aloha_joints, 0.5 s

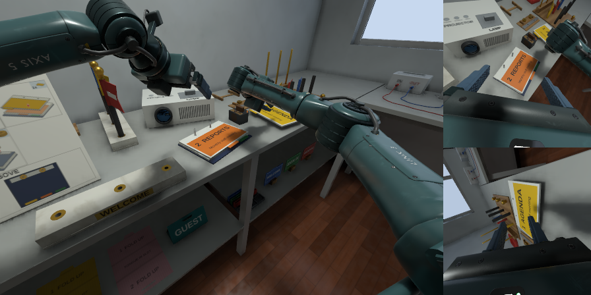R joints 90 30 -82 53 26 -94 -4, 677 -436 105, 31 -79 -52, -17 49 -85, 45. L joints 110 11 -87 80 -99 58 37, 573 -104 210, 58 -50 -65, -64 -77 1, 110. Torso joints 183. Base. Head -20 34. Camera 112 -31 350, 78 -29 -56, -35 -94 0
[1.920, 0.200, -1.510, 1.401, -1.725, 1.011, 0.646, 1.00, 1.570, 0.523, -1.427, 0.920, 0.457, -1.643, -0.066, 0.41, 0.183, 0.000, 0.000, 0.000, -0.353, 0.593]

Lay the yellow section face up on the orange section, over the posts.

[1.920, 0.200, -1.510, 1.401, -1.725, 1.011, 0.645, 1.00, 1.575, 0.502, -1.422, 0.876, 0.464, -1.643, -0.076, 0.41, 0.183, 0.000, 0.000, 0.000, -0.352, 0.593]
